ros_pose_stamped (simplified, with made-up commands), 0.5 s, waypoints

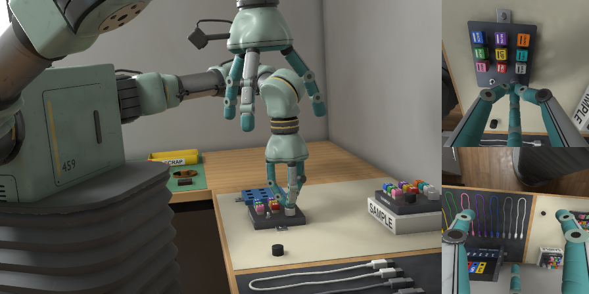R 452 -18 286, 0 0 -100, 0 100 0, 142, tips 0 -82 147, 71 41 147, -71 41 147. L 397 302 54, 0 0 -100, 52 85 0, 0, tips 0 4 146, 5 -3 146, -4 -4 146. Base. Camera 662 -715 374, -37 91 -18, 93 36 -9
right_pose: {position: {x: 0.4523, y: -0.0176, z: 0.2858}, orientation: {x: -0.002, y: -1.000, z: 0.001, w: 0.001}}
right_gripper: {position: 0.1421}
right_thumb: {thumb_x: 0.0000, thumb_y: -0.0818, thumb_z: 0.1467}
right_index: {index_x: 0.0707, index_y: 0.0408, index_z: 0.1467}
right_middle: {middle_x: -0.0707, middle_y: 0.0408, middle_z: 0.1467}
left_pose: {position: {x: 0.3969, y: 0.3022, z: 0.0537}, orientation: {x: -0.271, y: -0.963, z: 0.000, w: 0.001}}
left_gripper: {position: 0.0000}
left_thumb: {thumb_x: 0.0000, thumb_y: 0.0042, thumb_z: 0.1460}
left_index: {index_x: 0.0052, index_y: -0.0033, index_z: 0.1464}
left_middle: {middle_x: -0.0042, middle_y: -0.0040, middle_z: 0.1462}
base: {forward: 0.0000, left: 0.0000, turn_left: 0.000}

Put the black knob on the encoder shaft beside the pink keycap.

right_pose: {position: {x: 0.4524, y: -0.0175, z: 0.2857}, orientation: {x: -0.001, y: -1.000, z: 0.000, w: 0.001}}
left_pose: {position: {x: 0.4023, y: 0.2479, z: 0.0565}, orientation: {x: -0.271, y: -0.963, z: 0.000, w: 0.000}}
left_thumb: {thumb_x: 0.0000, thumb_y: 0.0137, thumb_z: 0.1429}
left_index: {index_x: 0.0087, index_y: -0.0054, index_z: 0.1414}
left_middle: {middle_x: -0.0088, middle_y: -0.0055, middle_z: 0.1412}
base: {forward: -0.0003, left: 0.0001, turn_left: 0.000}
